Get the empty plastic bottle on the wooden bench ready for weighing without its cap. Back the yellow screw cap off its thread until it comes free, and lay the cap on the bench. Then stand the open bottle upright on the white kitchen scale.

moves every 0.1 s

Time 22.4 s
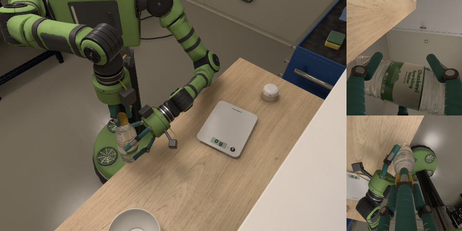C553 R466637357500600500406500466031e408593394 L465672352426526438515416447080e535675449

R500495500
hold
hold
hold
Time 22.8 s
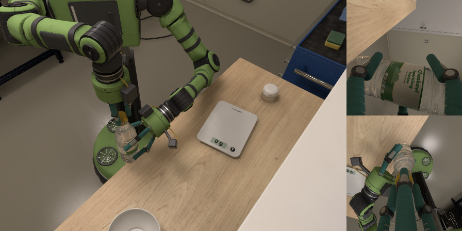C553 R466636357500600500408500461031e408592394 L465672352425526438515416447080e535675449

hold
R500494500
R500488500 L501501501
R502484499 L506501503500499500500
R504486498 L514501507500498500500
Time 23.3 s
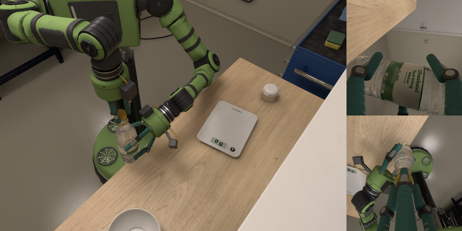C553 R466632356500600500408500461031e409591395 L466672353426526438515416447080e536675450

R506501497500503500500 L528502513500495500500
R506520497500506501500 L541503518500493500500
R505541497500509501500 L551505523500492500500
R504554497500511500500 L555505525500491500500
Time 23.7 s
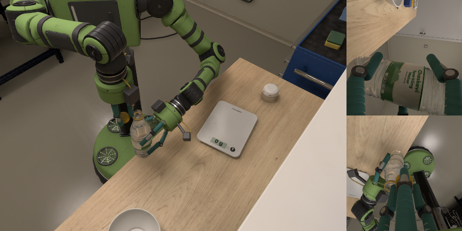C553 R468637355499600500406499466031e412594395 L478673358430526433519416448080e543671461

R503561497500513499500 L557505526500491500500e516482550
R502563498500514499500 L557505526500490500500
R503563499500514500500 L558505527500490500500
R503563499500514500500 L559505527500490500500
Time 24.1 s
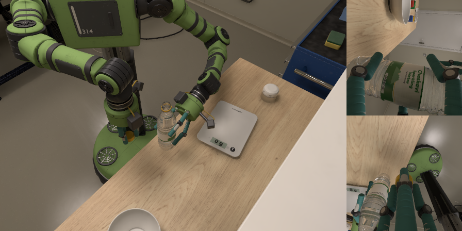C553 R469659354500600500402500482031e409604391 L499675367439526425524416451080e547665478

R503563499500513500500 L560505527500490500500
R503563498500513500500 L560506527500490500500
R503563498499513500500 L559506527500490500500
R503562498499514499500 L559506527500490500500
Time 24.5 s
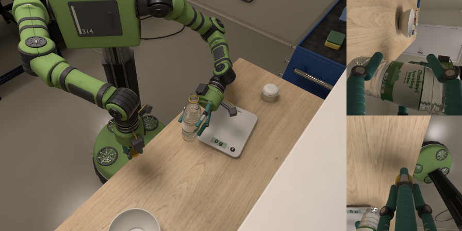C553 R470681354499600501400499498031e411616391 L520676376448526419530416454080e543665492

R503558499499512499500 L559506527500490500500e485502524
R502552499500510499500 L559506527500490500500e488501519
R502542499500506500500 L558506526500491500500e490500515
R501531499 L555507525500492500500e492501510
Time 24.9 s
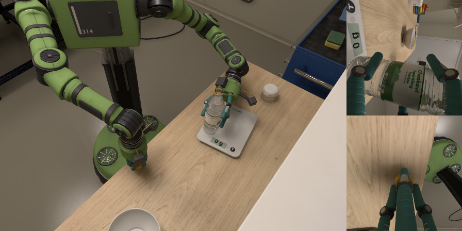C553 R471700354500600501401500511031e415628393 L540678385458526413535416458080e539665500

R500519499499501500500 L548509522500494500500e495502505
R500510499 L540510519500496501500e497502502
R500504500 L528509514
R500504500500500500520 L518507508500499500500
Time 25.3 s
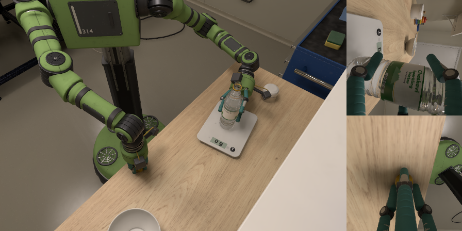C553 R471705353500600500401500512031e416630394 L554681391462526411537416460080e538666501

L509504503
L504502500
hold
R499498501
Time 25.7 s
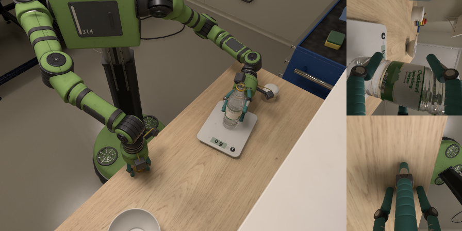C553 R471705353500600500401500512051e417631394 L557682393463526411538416460080e538666500

R499489501
R500477500500500500540
R500459499500500500540
R500448500500500500540
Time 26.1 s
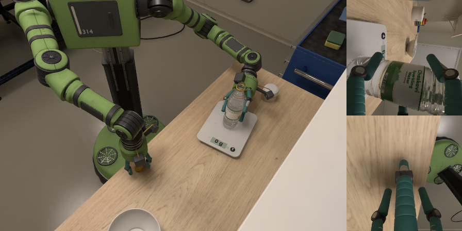C553 R471699353500600500401500512070e414626392 L557682393463526411538416460080e538666500

R500448500500500500533e493466494
R500459500
R500476500
hold
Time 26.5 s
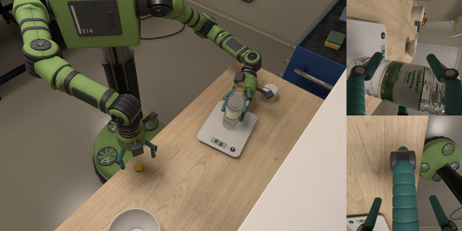C553 R471684353500600499401500512102e412617391 L557682393463526411538416460080e537666500

hold
hold
hold
hold
L500502500
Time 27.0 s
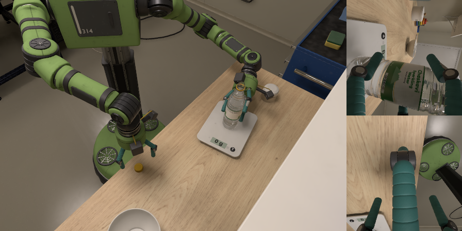C553 R471683353500600500401500512102e412616391 L557682393463526411538416460080e537666500

L500504500
L500506500
L500506500
L500506500
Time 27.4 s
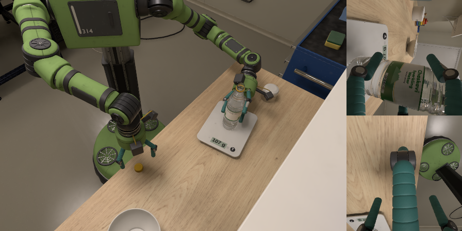C553 R471683353500600500401500512102e412616391 L557683393463526411538416460080e537666500

L500500500
hold
hold
hold
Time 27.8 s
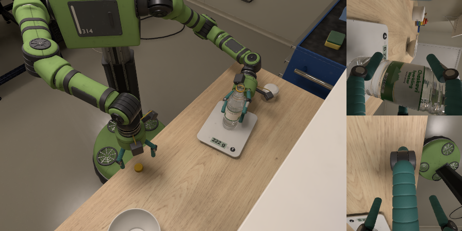C553 R471683353500600500401500512102e412616391 L557683393463526411538416460080e537666500

hold
hold
L500500500500500500523
hold
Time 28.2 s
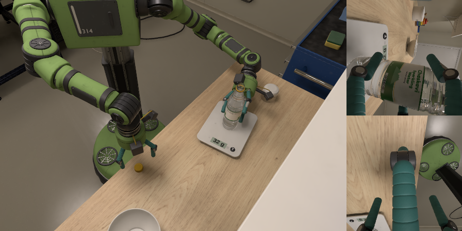C553 R471683353500600500401500512102e412616391 L557683393463526411538416460080e537667500

hold
hold
hold
hold
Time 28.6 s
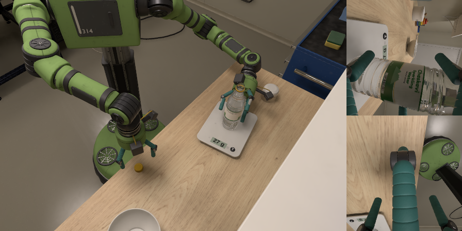C553 R471683353500600500401500512102e412616391 L557683393463526411538416460102e537667500

L501499502
L503497507
L506494514
L510490524
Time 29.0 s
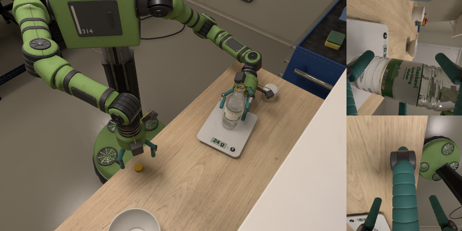C553 R471683353500600500401500512102e412616391 L558683395463526411537416460102e537666501

L514485532
L515478538e496487520
L515475538e497485520
L512476532e498487517
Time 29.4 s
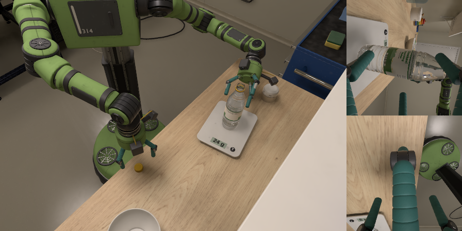C553 R471683353500600500401500512102e412616391 L564676407463526411538416460102e535662507

L509483523e499491511
L505490512
hold
hold
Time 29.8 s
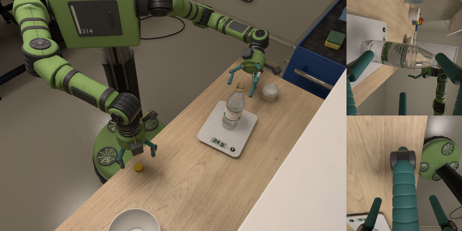C553 R471683353500600500401500512102e412616391 L566671413463526411537416460102e535660510

hold
hold
hold
hold
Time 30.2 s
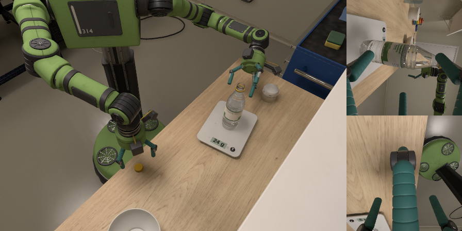C553 R471683353500600500401500512102e412616391 L566671413463526411538416460102e535660510

hold
hold
hold
hold
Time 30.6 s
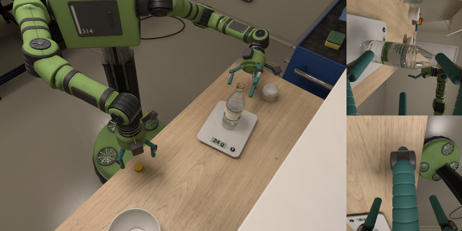C553 R471683353500600500401500512102e412616391 L566671413463526411538416460102e535660510

done
